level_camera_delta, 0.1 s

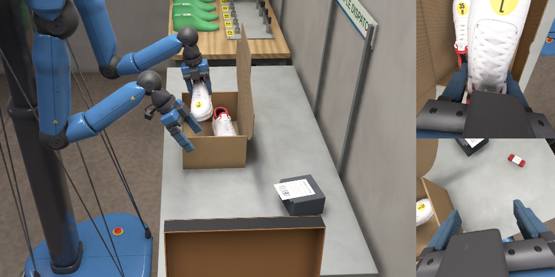R -42 893 1237, 57 81 -12, -21 0 -98, 94. L -22 929 1582, 20 98 -3, -98 20 3, 59. Base. Camera 1137, 0 59 81, 100 -1 0

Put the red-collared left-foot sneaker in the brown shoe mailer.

R500500500 L499507500500501503487 B500500500
